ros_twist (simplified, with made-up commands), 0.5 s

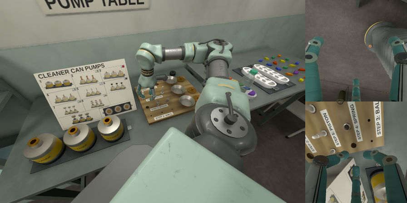R 381 -392 114, 0 1 -100, -27 96 1, 37, tips 0 -26 147, 23 13 146, -23 13 147. L 301 383 188, 0 0 -100, 33 -95 0, 142, tips 0 82 147, 71 -41 147, -71 -41 147. Base. Head -50 48. Camera 75 -61 567, 43 -52 -74, -77 -64 0

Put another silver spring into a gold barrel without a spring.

right_twist: {linear: {x: -0.035, y: -0.092, z: -0.085}, angular: {x: 0.00, y: 0.00, z: 0.00}}
right_gripper: {position: 0.037}
right_thumb: {thumb_x: 0.000, thumb_y: 0.000, thumb_z: 0.000}
right_index: {index_x: 0.000, index_y: 0.000, index_z: 0.000}
right_middle: {middle_x: 0.000, middle_y: 0.000, middle_z: 0.000}
left_twist: {linear: {x: 0.000, y: -0.001, z: 0.000}, angular: {x: 0.00, y: 0.00, z: 0.00}}
left_gripper: {position: 0.142}
left_thumb: {thumb_x: 0.000, thumb_y: 0.000, thumb_z: 0.000}
left_index: {index_x: 0.000, index_y: 0.000, index_z: 0.000}
left_middle: {middle_x: 0.000, middle_y: 0.000, middle_z: 0.000}
cmd_vel: {linear: {x: 0.000, y: 0.000}, angular: {z: 0.000}}
head: {pan: 0.00, tilt: 0.00}
